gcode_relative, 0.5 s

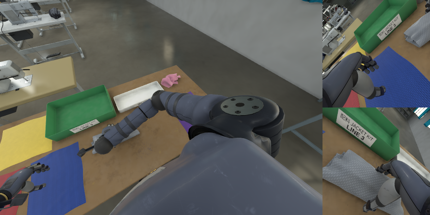R 468 48 45, 5 -1 -100, 97 -24 5, 95, tips 15 -9 124, 21 98 126, 4 103 125, -12 104 121, -28 103 103. L 458 360 112, 5 -2 -100, -94 34 -5, 50, tips 15 -15 124, 21 -79 126, 4 -79 126, -13 -80 121, -28 -82 110. Base. Head -40 56. Camera 105 -45 698, 43 -36 -83, -64 -77 0

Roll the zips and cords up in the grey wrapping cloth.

T1 G91 G1 X1.4 Y-0.2 Z-12.7 A0.0 B0.0 C0.0 S95.2
T2 G91 G1 X0.0 Y0.0 Z0.0 A0.0 B0.0 C0.0 S49.8
